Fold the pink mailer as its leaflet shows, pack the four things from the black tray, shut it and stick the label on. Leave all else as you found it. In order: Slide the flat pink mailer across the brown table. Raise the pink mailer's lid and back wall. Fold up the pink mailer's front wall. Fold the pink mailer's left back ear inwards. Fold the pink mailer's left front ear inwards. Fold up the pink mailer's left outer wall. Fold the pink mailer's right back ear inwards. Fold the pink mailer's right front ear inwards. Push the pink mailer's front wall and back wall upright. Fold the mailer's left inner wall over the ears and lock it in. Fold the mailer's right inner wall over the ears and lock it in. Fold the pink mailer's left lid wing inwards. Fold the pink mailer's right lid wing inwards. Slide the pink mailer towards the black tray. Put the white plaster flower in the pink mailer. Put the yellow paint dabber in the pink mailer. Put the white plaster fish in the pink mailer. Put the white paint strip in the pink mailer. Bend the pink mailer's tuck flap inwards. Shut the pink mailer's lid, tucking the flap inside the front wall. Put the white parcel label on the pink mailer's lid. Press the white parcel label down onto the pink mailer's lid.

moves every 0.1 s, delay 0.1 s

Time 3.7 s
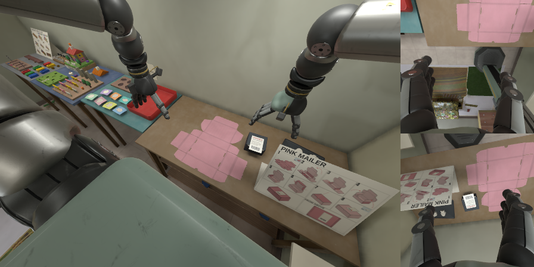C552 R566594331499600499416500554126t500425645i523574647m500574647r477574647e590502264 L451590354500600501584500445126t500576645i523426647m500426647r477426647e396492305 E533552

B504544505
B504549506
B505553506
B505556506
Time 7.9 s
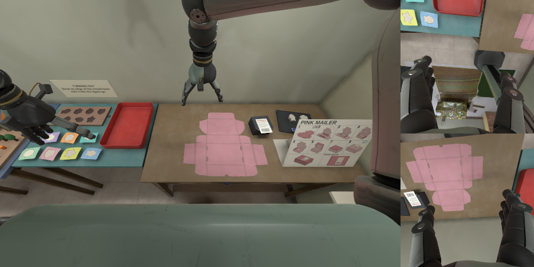C554 R501593352500600499400500499126t500425645i523574647m500574647r477574647e561501308 L392589307500600501600500500126t500576645i523426647m500426647r477426647e375492236 E500554

hold
hold
hold
hold
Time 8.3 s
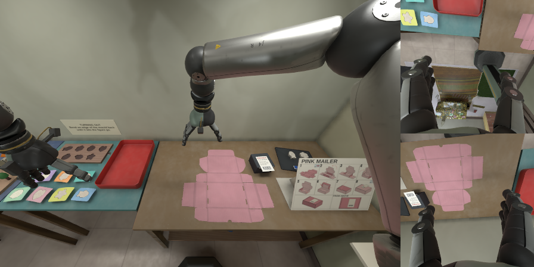C542 R501597349500600499400500499126t500425645i523574647m500574647r477574647e561505305 L392594304500600501600500500126t500576645i523426647m500426647r477426647e375496233 E500542

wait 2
R504502499
R521518501500500503500
R538535503500501506500
R547543504500501507500
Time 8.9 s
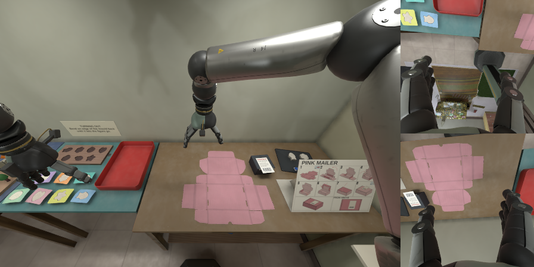C541 R504600349499600499400499499126t500425645i523574647m500574647r477574647e566507306 L392594304500600501600500500126t500576645i523426647m500426647r477426647e376496234 E500541

R547544504501500507500e546525502
R544543503501500506500
R542542503500500506500
R541541503500500506500
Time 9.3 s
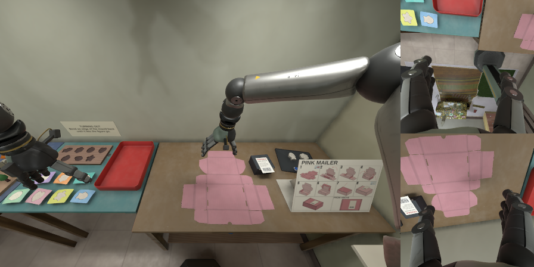C541 R523620351489599500401489500126t500425645i523574647m500574647r477574647e586518307 L391594304500600501600500500126t500576645i523426647m500426647r477426647e375496233 E500541

R542542504501501506500
R544543504501501507500e536538492
R543542504500500507500e535543490
R544543504500500506500e529540489
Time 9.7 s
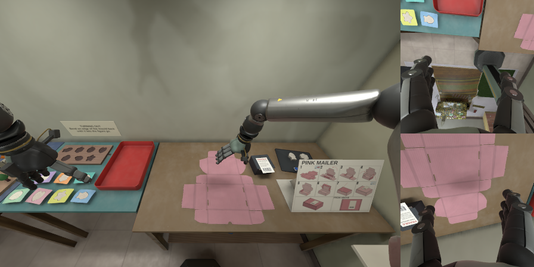C541 R544641354478598500402478501126t500425645i523574647m500574647r477574647e607538303 L391594304500600501600500500126t500576645i523426647m500426647r477426647e375496233 E500541

R543544504501501506500
R539544504501501505500e516533491
R536547504501500503500e509535496
R531549504
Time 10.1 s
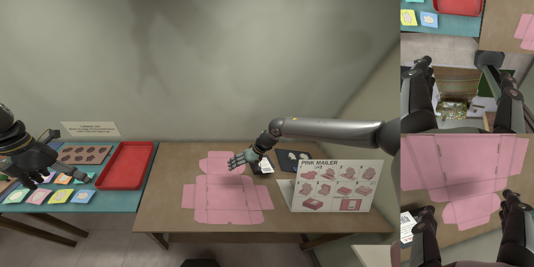C541 R559659356470596500404470501126t500425645i523574647m500574647r477574647e614549299 L391594304500600501600500500126t500576645i523426647m500426647r477426647e374496233 E500541

R526547504
R516530502500501500500
R505509500
R500499500501500500500
